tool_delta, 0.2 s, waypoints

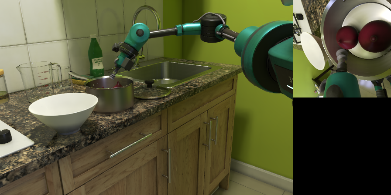R -131 216 860, -56 79 -24, 50 56 66, 40. Camera 323, -1 32 95, 100 3 0

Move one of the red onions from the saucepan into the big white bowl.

R495512521500500500460
